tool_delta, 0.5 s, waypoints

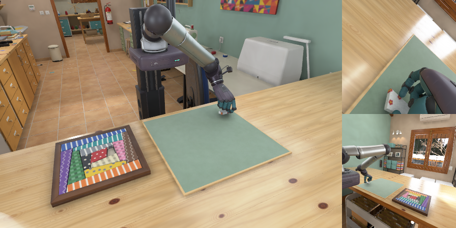R 248 508 860, 0 100 0, 51 0 -86, 14, tips 18 26 107, 18 66 108, 6 44 64, -10 41 57, -22 41 52. Base. Camera 536, -2 51 86, 100 3 0

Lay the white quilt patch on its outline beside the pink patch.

R368495474500500546486t500503498i501494498m500501498r499502498l500501499 B500500500
